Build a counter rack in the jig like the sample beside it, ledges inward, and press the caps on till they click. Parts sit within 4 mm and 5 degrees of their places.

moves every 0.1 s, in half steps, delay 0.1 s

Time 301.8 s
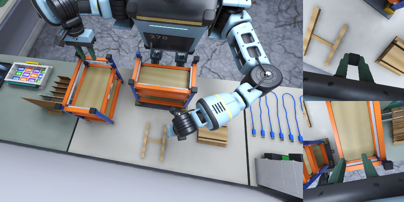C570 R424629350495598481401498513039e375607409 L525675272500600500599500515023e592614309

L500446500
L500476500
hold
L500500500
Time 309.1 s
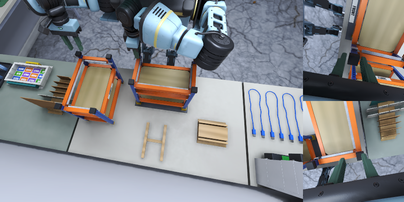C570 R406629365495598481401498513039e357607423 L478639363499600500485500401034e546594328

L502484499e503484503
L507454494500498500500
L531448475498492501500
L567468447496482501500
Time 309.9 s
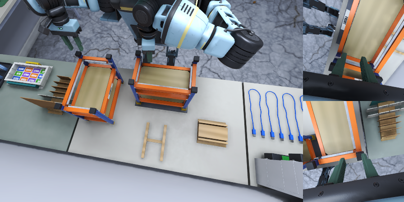C570 R406629364495598481401498513039e357607423 L496630348498600496502496400034e569591327

L611498435492472502500
L618500446494470502500
L622498460492470502500e621518551
L626496475492470502500e623516565
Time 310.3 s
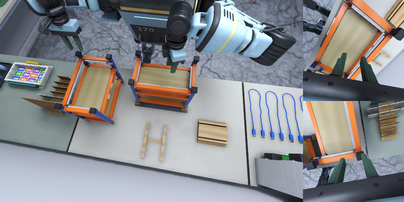C570 R406629365495598481401498513039e357607423 L520629334497600491523491403034e596595332

L626496492493470504500e615524575
L628496506493472506500e616526594
L628500514495472503500
L627498518495472503500
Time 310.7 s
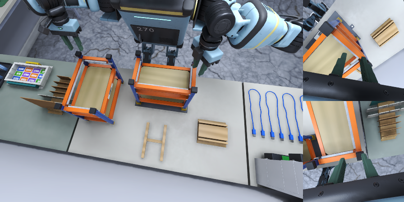C570 R406629365495598481401498513039e357607423 L548629332496599484544488411034e622600349

L613498520495476503500
L591498517495480503500
L561498511497486503500
L526500504
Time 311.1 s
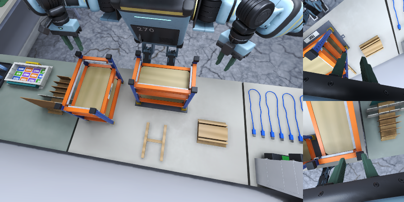C570 R406629365495598481401498513039e357607423 L572628335496598479560486421034e639607372

hold
hold
hold
hold
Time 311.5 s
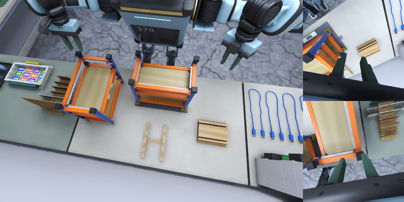C570 R406629365495598481401498513039e357607423 L575628336496598479562486423034e641609375

hold
hold
hold
hold
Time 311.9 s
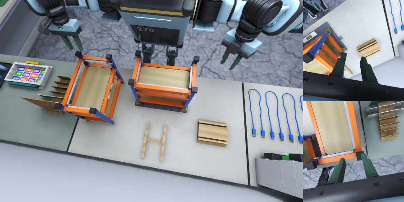C570 R406629365495598481401498513039e357607423 L575628336496598479562486423034e641609375

hold
hold
hold
hold
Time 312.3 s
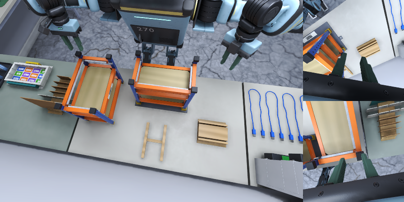C570 R406629365495598481401498513039e357607423 L575628336496598479562486423034e641609375

done
